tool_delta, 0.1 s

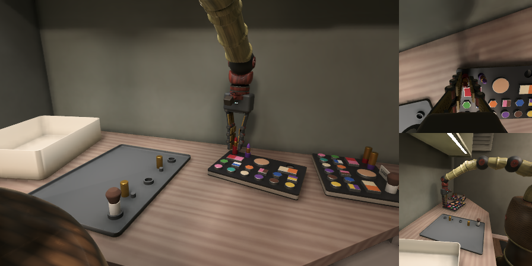R 135 291 784, 0 100 0, 87 0 -50, 17. Base. Camera 350, 1 31 95, 100 -2 0

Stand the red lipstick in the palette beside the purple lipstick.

R500500506500500500494 B500500500
